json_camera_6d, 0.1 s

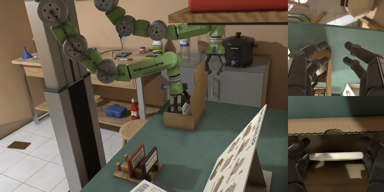R 188 64 1337, 24 91 33, 42 -40 81, 102, tips 19 -59 146, 18 59 147, -18 61 146, -18 -61 146. L 377 -130 1424, 1 97 25, 91 10 -41, 32, tips 18 24 147, 18 -24 146, -18 -24 147, -18 24 147. Base. Camera 672, -9 -91 -41
{"right": {"position": [0.188, 0.064, 1.337], "rotation": [-0.876, 0.054, 0.479, 0.420, -0.403, 0.813], "gripper": 0.102, "thumb": [0.019, -0.059, 0.146], "index": [0.018, 0.059, 0.147], "middle": [-0.018, 0.061, 0.146], "ring": [-0.018, -0.061, 0.146]}, "left": {"position": [0.377, -0.130, 1.424], "rotation": [0.422, -0.237, 0.875, 0.907, 0.095, -0.411], "gripper": 0.032, "thumb": [0.018, 0.024, 0.147], "index": [0.018, -0.024, 0.146], "middle": [-0.018, -0.024, 0.147], "ring": [-0.018, 0.024, 0.147]}, "base": [0.000, 0.000, 0.000]}

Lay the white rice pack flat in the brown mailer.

{"right": {"position": [0.179, 0.086, 1.351], "rotation": [-0.903, -0.092, 0.421, 0.420, -0.406, 0.812], "gripper": 0.102, "thumb": [0.019, -0.059, 0.146], "index": [0.018, 0.059, 0.147], "middle": [-0.018, 0.046, 0.148], "ring": [-0.018, -0.046, 0.148]}, "left": {"position": [0.378, -0.129, 1.424], "rotation": [0.422, -0.237, 0.875, 0.907, 0.097, -0.411], "gripper": 0.032, "thumb": [0.018, 0.024, 0.147], "index": [0.018, -0.024, 0.147], "middle": [-0.018, -0.024, 0.147], "ring": [-0.018, 0.024, 0.147]}, "base": [0.000, 0.000, 0.000]}
